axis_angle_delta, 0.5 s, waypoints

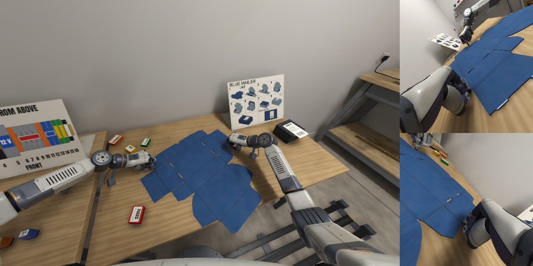R 614 -165 11, 20 28 -94, 55 77 34, 0, tips 21 44 80, 17 47 124, 6 43 74, -10 40 66, -22 39 60. L 487 241 11, 16 -30 -94, -42 84 -34, 0, tips 21 -44 80, 17 -47 124, 6 -43 75, -10 -40 66, -22 -39 59. Base. Head 0 45. Camera 129 0 615, 71 0 -71, 0 -100 0

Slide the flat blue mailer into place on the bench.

right position: 5.0 3.0 -1.0; rotation: 0.21 -0.22 -0.95 15.1; thumb: 0.0 0.0 0.0; index: -0.1 0.5 0.1; middle: 0.0 0.0 0.0; ring: 0.0 0.0 0.0; little: 0.1 0.0 0.0
left position: -6.0 -3.0 0.0; rotation: 0.03 0.06 -1.00 10.8; thumb: 0.0 0.0 0.0; index: 0.0 0.1 0.0; middle: 0.0 0.0 0.0; ring: 0.0 0.0 0.1; little: 0.0 0.0 0.0
base: 0.0 0.0 0.0
head: -0.7 -0.2
